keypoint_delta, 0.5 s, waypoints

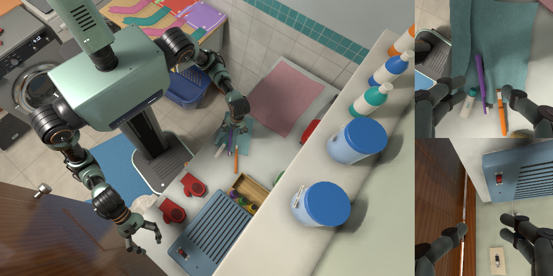R -208 939 -44, 49 64 -59, 76 0 64, 45, tips 0 -32 145, 12 31 146, -12 30 146. L 129 1081 466, 0 100 0, 95 0 -30, 49, tips 0 33 145, 12 -33 147, -12 -33 146. Base. Camera 2033, 0 93 37, 100 0 0

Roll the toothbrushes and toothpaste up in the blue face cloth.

R500500500497500497503500503t500500500i500500500m500501500 L498512503493500508507500494t500496501i500504500m500504500 B500500500
